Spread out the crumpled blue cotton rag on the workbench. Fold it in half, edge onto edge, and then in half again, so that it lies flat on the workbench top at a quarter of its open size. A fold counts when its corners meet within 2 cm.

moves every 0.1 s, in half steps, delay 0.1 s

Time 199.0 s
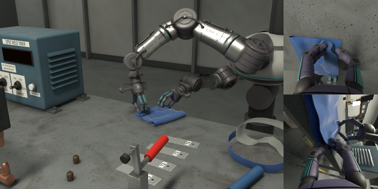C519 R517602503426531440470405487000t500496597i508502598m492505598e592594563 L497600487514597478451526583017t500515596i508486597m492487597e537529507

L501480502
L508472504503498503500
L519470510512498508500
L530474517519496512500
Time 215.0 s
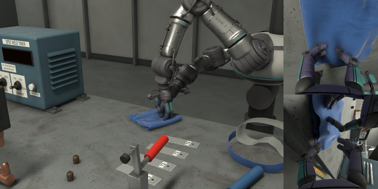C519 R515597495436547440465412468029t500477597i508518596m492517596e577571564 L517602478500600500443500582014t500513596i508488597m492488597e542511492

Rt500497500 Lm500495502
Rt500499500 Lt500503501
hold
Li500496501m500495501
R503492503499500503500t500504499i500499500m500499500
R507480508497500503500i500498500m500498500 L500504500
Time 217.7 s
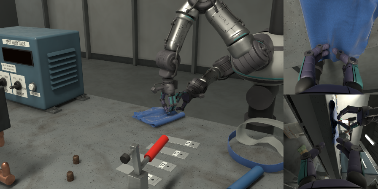C519 R532604510440514421485401494021t500483596i508516597m492516597e595587584 L520597485500600498447502585009t500510595i508490596m492490596e549508498

L493494539482546496500i500496500
L495498538482546496500e518514538
L495500538480548497500e516510526
L493500539480548497500e515508522
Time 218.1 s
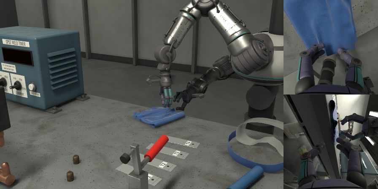C519 R532604510440514421485401494021t500483596i508516597m492516597e595587584 L519595493500598482481517597024t500518596i508483597m492483597e555512510

L493500539480546497500e512510521
L495500534482542496500e510508515
L497500527486534497500e509506512
L498498518491522499500e505504507
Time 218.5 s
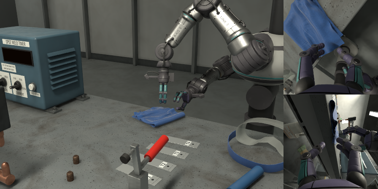C519 R532604510440514421485401494021t500483596i508516597m492516597e595587584 L518596500495595470511530595024t500518596i508483597m492483597e557513513

Le501500502
L501500502500502500500
L500500500
hold
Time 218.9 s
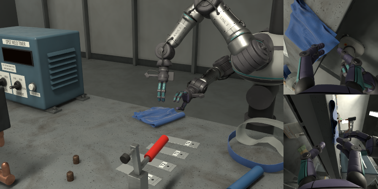C519 R532604510440514421485401494021t500483596i508516597m492516597e595587584 L517595503492594467521534592024t500518596i508483597m492483597e558514514

L498508501
L496522506e483512500
L494526507499500498500e478516498
L495524504e480514499
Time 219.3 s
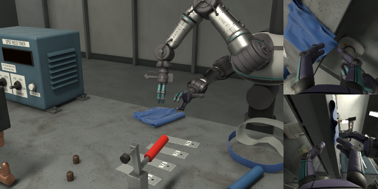C519 R532604510440514421485401494021t500483596i508516597m492516597e595587584 L517598504492594467521534592024t500518596i508483597m492483597e555516514

L500518500e487510499
L500512496e488506496
L500508494e492502495
L499502496
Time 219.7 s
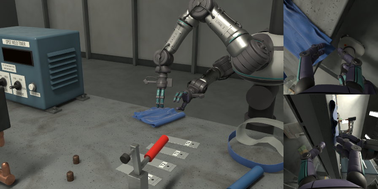C519 R532604510440514421485401494021t500483596i508516597m492516597e595587584 L516602503493594467521534592024t500518596i508483597m492483597e552517514

hold
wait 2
Lt500496500i500504500m500504500
Lt500495500i500505500m500505500
Lt500495500m500505500
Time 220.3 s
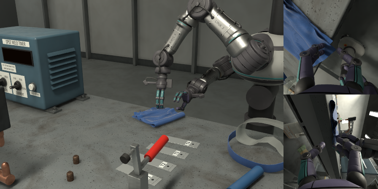C519 R532604510440514421485401494021t500483596i508516597m492516597e595587584 L516602503493594467521534592021t500516596i508484597m492484597e552517513

Lt500495500i500505500m500505500
Lt500495500i500505500m500505500
Lt500495500i500505500m500505500
Lt500495500i500505500m500505500
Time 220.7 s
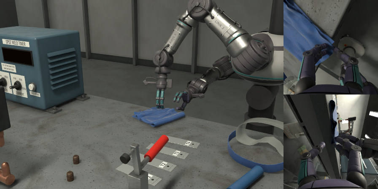C519 R532604510440514421485401494021t500483596i508516597m492516597e595587584 L516602503493594467521534592010t500510596i508489597m492490597e552517513

Lt500495500i500506500m500505500
Lt500495500i500506500m500505500
Lt500495500i500507499m500505500
Lt500495500i500508499m500506500
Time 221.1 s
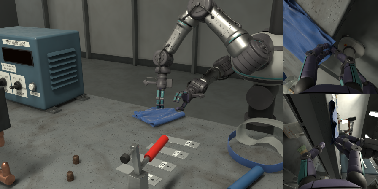C519 R532604510440514421485401494021t500483596i508516597m492516597e595587584 L516602503493594467521534592000t500505596i508492598m492495597e552517513

Lt500494500i500508499m500507500
Lt500495498i500504498m500505498
Lt500491496i500510496m500509496
Lt500485492i500515494m500514493
Lt500483490i500516493m500516492
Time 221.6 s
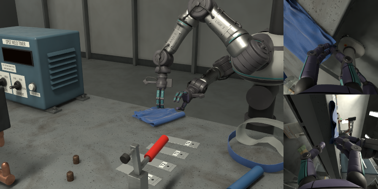C519 R532604510440514421485401494021t500483596i508516597m492516597e595587584 L516602503493594467521534592000t500503597i508493598m492496599e552517513

hold
hold
Lt500490493
hold
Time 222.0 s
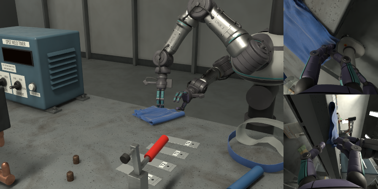C519 R532604510440514421485401494021t500483596i508516597m492516597e595587584 L516602503493594467521534592000t500497594i508500596m492502596e552517513

hold
R501500497 L500498500
R507500495498502501500 L501484502498498501500t500495496i500505497m500504497
R510502492499504503500 L501472504494498500500t500507501i500494501m500493501e511486494
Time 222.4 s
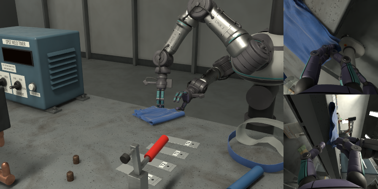C519 R532604510440514421485401494021t500483596i508516597m492516597e595587584 L516602503493594467521534592000t500496593i508502595m492504595e552517513

R512502491499504503500 L503476509485494501500t500519503i500484502m500482502e510496505
R512502491498504501500 L503488514477488502500t500521503i500481502m500480502e510514522
R512504491498506501500e525532482 L503498518472486504500e507528530
R512504491e527534479 L503502520472486504500m500489501e502534527
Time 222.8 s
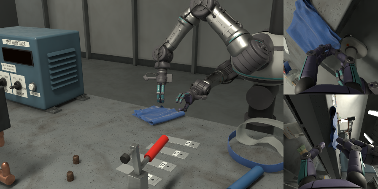C519 R535604508438512423486401496021t500483596i508516597m492516597e599592582 L516598505494590457516543589004t500508595i508492596m492494596e554517515

R512502491498504501500e523528483 L504504518471486502500t500504500e496536525
R512502491498504501500 L503504518471486502500e492536520
R510502492500504500500 L503502520472486504500e489538517
R510502492501504502500 L504502518474488503500e488538513
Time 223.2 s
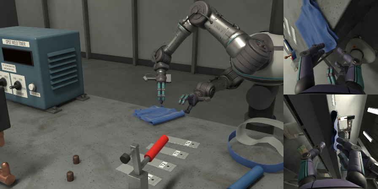C519 R537605507435511425486401497022t500483596i508516597m492516597e604598578 L517598509498578438506562578023t500518596i508483597m492483597e554525521

R510502492499504503500 L504502516475490503500e486536509
R508502493498504501500e522522479 L502502512479490501500e484530504
R507502495 L500502506
hold
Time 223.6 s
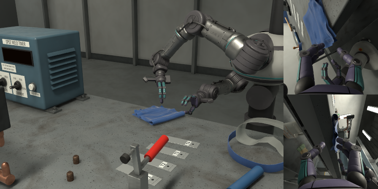C519 R539606505432510427487401498022t500483596i508516597m492516597e609603574 L518599512502565424498576565024t500518596i508483597m492483597e551533522

hold
hold
L502508489498500501500e492500495
L503518480e485500488
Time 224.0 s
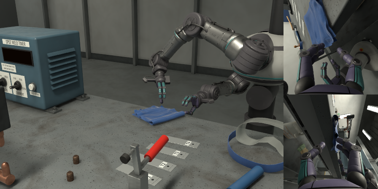C519 R539606505432510427487401498022t500483596i508516597m492516597e609603574 L518599512502564424498576564024t500518596i508483597m492483597e551533522

L502520478e485500488
L502518478e486502490
L502516482e488502490
L501512485e488502492
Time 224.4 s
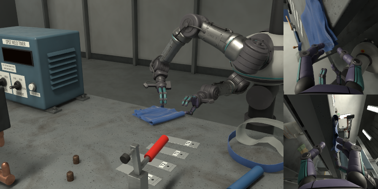C519 R539606505432510427487401498022t500483596i508516597m492516597e609603574 L518603507502564423498577564024t500518596i508483597m492483597e547533520

L501506491
L501502497
hold
hold
L499500498500498500500t500497500i500503500m500504500
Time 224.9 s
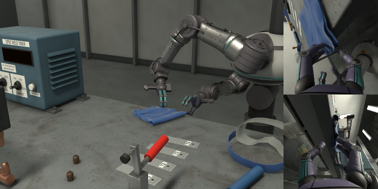C519 R539606505432510427487401498022t500483596i508516597m492516597e609603574 L518604506502564423498577564024t500518596i508483597m492483597e546533519

L499502498t500495500i500505500m500506500
hold
Lt500495500i500505500m500506500
Lt500495500i500505500m500506500
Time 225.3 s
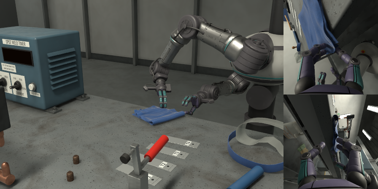C519 R539606505432510427487401498022t500483596i508516597m492516597e609603574 L518605505503564423497577564015t500514596i508487597m492488597e546534519

Lt500495500i500505500m500506500
Lt500495500i500505500m500506500
Lt500495500i500505500m500506500
Lt500495500i500505500m500506500
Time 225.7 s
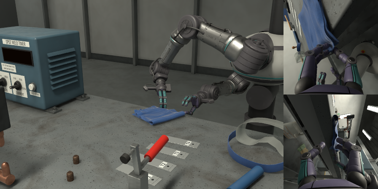C519 R539606505432510427487401498022t500483596i508516597m492516597e609603574 L518605505503564423497577564002t500507596i508493597m492495597e546534519

Lt500495500i500505500m500506500
Lt500495500i500506500m500506499
Lt500494500i500506500
Lt500493499i500507499
Lt500492496i500507496m500508496
Lt500486492i500512494m500513494
